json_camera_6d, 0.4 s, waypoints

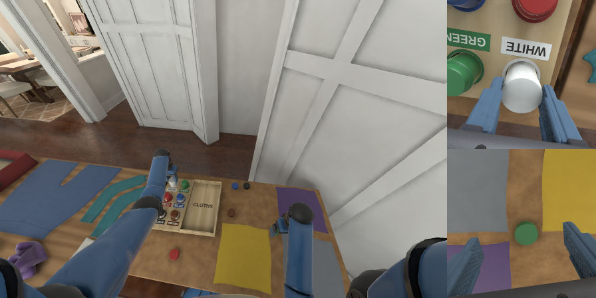R 275 386 686, 0 71 71, -100 2 -3, 94. L -321 191 933, 1 71 70, -99 -10 10, 43. Base. Camera 874, 0 -71 -71
{"right": {"position": [0.275, 0.386, 0.686], "rotation": [0.035, 0.705, -0.708, -0.999, 0.025, -0.025], "gripper": 0.094}, "left": {"position": [-0.321, 0.191, 0.933], "rotation": [-0.141, 0.695, -0.705, -0.990, -0.095, 0.104], "gripper": 0.043}, "base": [0.000, 0.000, 0.000]}

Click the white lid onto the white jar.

{"right": {"position": [0.275, 0.386, 0.686], "rotation": [0.035, 0.705, -0.709, -0.999, 0.024, -0.026], "gripper": 0.094}, "left": {"position": [-0.320, 0.196, 0.936], "rotation": [-0.145, 0.697, -0.702, -0.989, -0.103, 0.102], "gripper": 0.033}, "base": [0.000, -0.001, 0.000]}
